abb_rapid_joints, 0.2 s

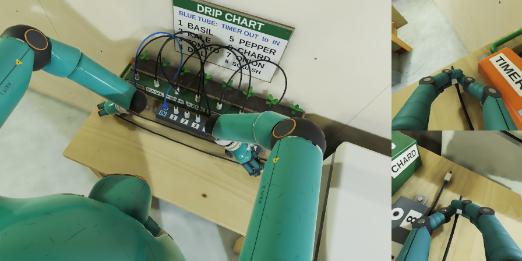R joints 94 23 -125 76 84 -81 -131, 467 -243 758, 5 -70 -71, -89 -35 28, 0, tips 0 -8 144, 12 -2 142, -12 14 147. L joints 90 38 -123 86 68 -79 -133, 467 338 758, 12 70 -70, 86 -43 -28, 0, tips 0 8 144, 12 2 142, -12 -14 148. Torso joints 481. Base. Camera 91 -140 1567, 45 15 -88, 38 -92 3
T_ROB_R: MoveAbsJ [93.8,23.1,-124.7,75.5,83.7,-80.6,-131.3], vmax, fine, tool0;
T_ROB_R: g_MoveTo 0.0;
T_ROB_R: Set_thumb [0.0,-7.9,143.5];
T_ROB_R: Set_index [11.5,-2.1,142.0];
T_ROB_R: Set_middle [-11.5,14.2,147.5];
T_ROB_L: MoveAbsJ [90.1,38.1,-123.3,86.0,68.4,-78.7,-133.2], vmax, fine, tool0;
T_ROB_L: g_MoveTo 0.0;
T_ROB_L: Set_thumb [0.0,8.3,143.8];
T_ROB_L: Set_index [11.5,2.5,142.0];
T_ROB_L: Set_middle [-11.5,-14.1,147.6];
Set_torso [480.8];
Set_base [0.0,0.0,0.0];

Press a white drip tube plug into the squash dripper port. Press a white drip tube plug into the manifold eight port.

T_ROB_R: MoveAbsJ [93.9,23.2,-124.6,75.8,83.8,-80.7,-131.3], vmax, fine, tool0;
T_ROB_R: Set_thumb [0.0,1.1,139.8];
T_ROB_R: Set_index [11.5,-3.0,142.3];
T_ROB_R: Set_middle [-11.5,-3.7,139.5];
T_ROB_L: MoveAbsJ [90.3,38.2,-123.3,86.2,68.5,-78.8,-133.3], vmax, fine, tool0;
T_ROB_L: Set_thumb [0.0,-1.1,139.7];
T_ROB_L: Set_index [11.5,3.2,142.2];
T_ROB_L: Set_middle [-11.5,4.6,139.6];
Set_base [0.1,0.0,0.0];
